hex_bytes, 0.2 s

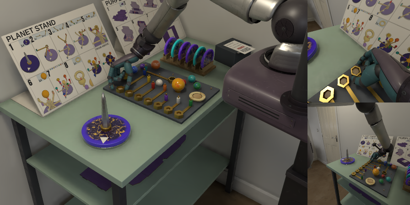R -129 737 1200, -6 87 -50, -99 0 12, 25, tips 15 19 125, 15 75 125, 6 43 75, -10 40 66, -21 40 60. Base. Camera 764, 0 56 83, 100 0 0

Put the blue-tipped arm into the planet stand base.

800800800800800800CE08028628018027B1800800800800800800800800800800800800800
